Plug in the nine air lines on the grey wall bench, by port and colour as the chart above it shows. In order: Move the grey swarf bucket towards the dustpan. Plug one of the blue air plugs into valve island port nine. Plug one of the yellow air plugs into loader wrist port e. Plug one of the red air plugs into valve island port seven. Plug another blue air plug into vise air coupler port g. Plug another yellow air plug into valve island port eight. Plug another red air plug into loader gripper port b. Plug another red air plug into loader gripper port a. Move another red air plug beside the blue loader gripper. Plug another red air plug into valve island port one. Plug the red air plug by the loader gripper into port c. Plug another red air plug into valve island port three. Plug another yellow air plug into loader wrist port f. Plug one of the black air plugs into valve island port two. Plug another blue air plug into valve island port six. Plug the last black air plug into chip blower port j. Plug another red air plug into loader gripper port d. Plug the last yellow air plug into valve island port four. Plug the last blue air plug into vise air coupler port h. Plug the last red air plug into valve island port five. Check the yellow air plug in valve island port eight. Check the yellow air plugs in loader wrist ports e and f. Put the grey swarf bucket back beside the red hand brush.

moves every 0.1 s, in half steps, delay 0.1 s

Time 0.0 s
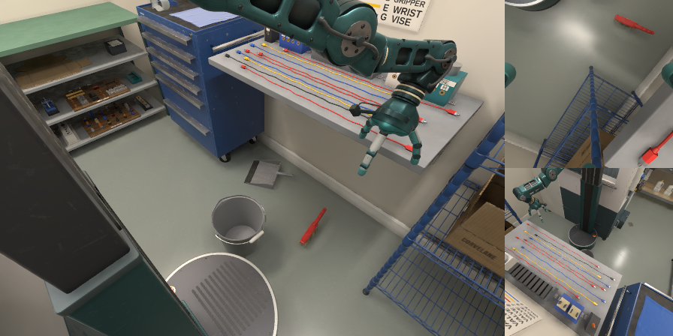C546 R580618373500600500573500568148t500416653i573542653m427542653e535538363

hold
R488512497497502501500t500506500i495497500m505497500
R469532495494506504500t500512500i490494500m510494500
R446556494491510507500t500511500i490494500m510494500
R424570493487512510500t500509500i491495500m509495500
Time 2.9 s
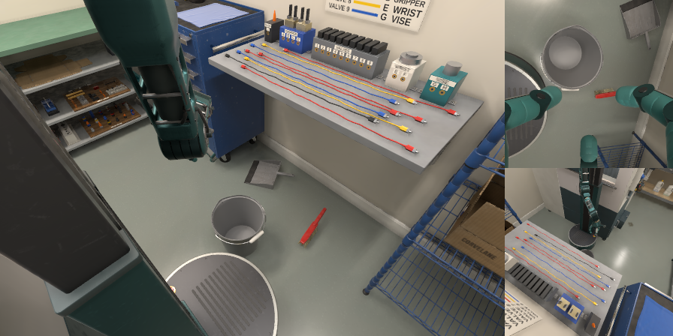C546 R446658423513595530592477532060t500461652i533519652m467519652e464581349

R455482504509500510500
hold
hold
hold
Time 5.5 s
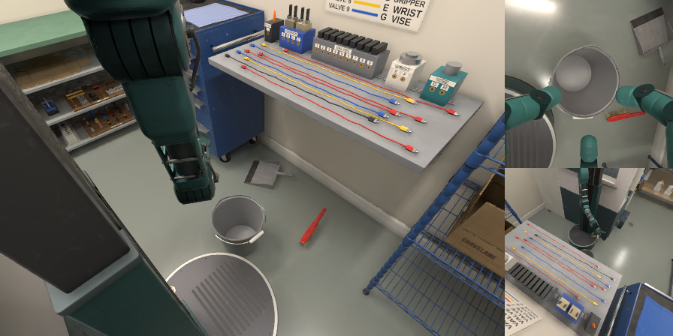C546 R440692424509594534593480531060t500461652i533519652m467519652e463615348

R500542500e500544500
R500544500e500544500
R500544500e500544500
R500542500e501544498
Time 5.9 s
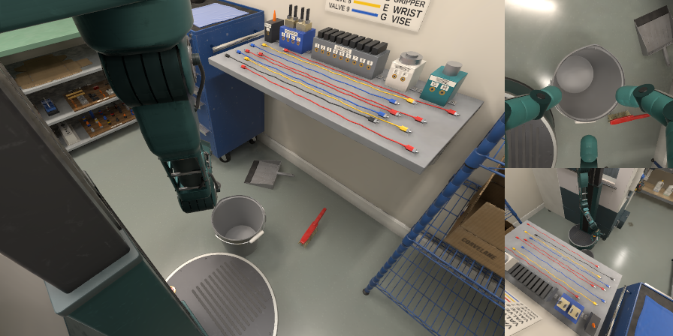C546 R440702424509594533593480531060t500461652i533519652m467519652e463626348

R500542500e501544498
R501542498e501544498
R500538500e501544498
R500528500e502542496
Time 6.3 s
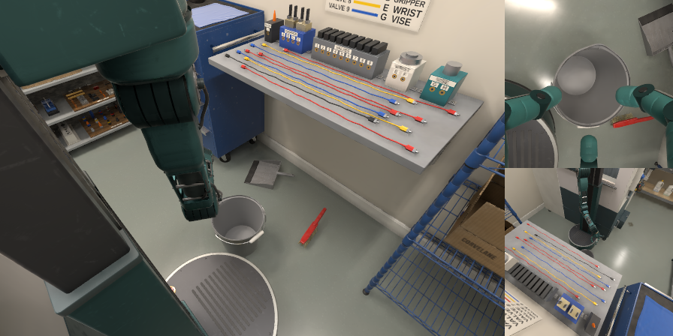C546 R440710424509594533593480531060t500461652i533519652m467519652e463633348

R500518500e501528498
hold
hold
hold
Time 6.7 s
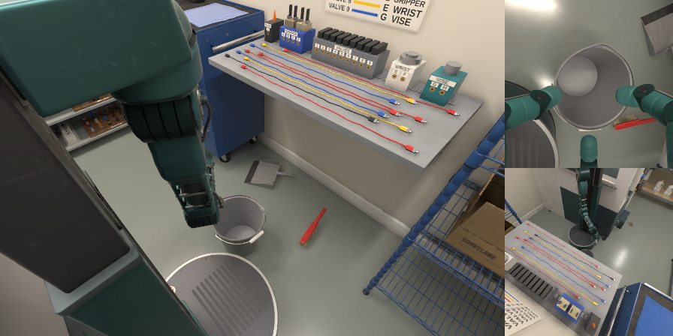C546 R440714424509594533593480531060t500461652i533519652m467519652e463639347

R500504500
R500512500e500510500
R500522500e500522500
R500532500e501534498
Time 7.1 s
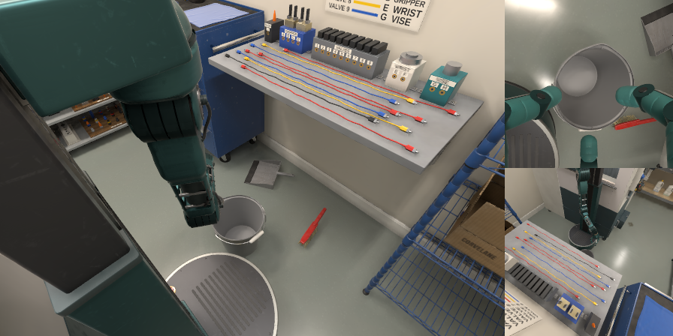C546 R440715424509594534593480531060t500461652i533519652m467519652e463639348

R500540500e500540500
R500548500e500544500
R500556500e498544504
R500552500e499544502
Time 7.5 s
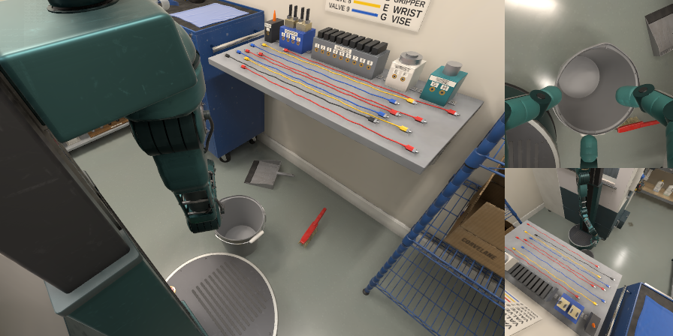C546 R440723424509594533593480531060t500461652i533519652m467519652e463647348

R500546500e500544500
R500542500e501544498
R500544500e500544500
R500544500e500544500
